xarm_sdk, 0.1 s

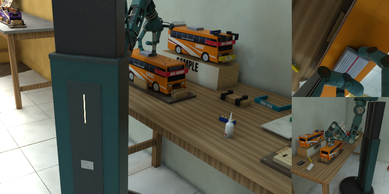R 389 -83 165, -2 1 -100, -79 62 2, 66, tips 0 29 107, 41 24 153, -41 24 153. Base. Camera -1018 -415 481, 91 23 -36, 25 -97 3
arm.set_servo_cartesian([389.3, -83.1, 165.5, 178.9, -0.3, -128.0])
arm.set_gripper_position(380)
arm.move_thumb(0.0, 29.3, 106.7)
arm.move_index(41.2, 23.8, 153.4)
arm.move_middle(-40.8, 23.5, 153.2)
base.move(0.0, 0.0, 0.0)

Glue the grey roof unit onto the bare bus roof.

arm.set_servo_cartesian([389.5, -82.5, 168.9, 179.0, -0.4, -128.0])
arm.set_gripper_position(295)
arm.move_thumb(0.0, 29.2, 106.1)
arm.move_index(32.4, 18.7, 152.1)
arm.move_middle(-32.1, 18.5, 151.9)
base.move(0.3, 0.0, 0.0)
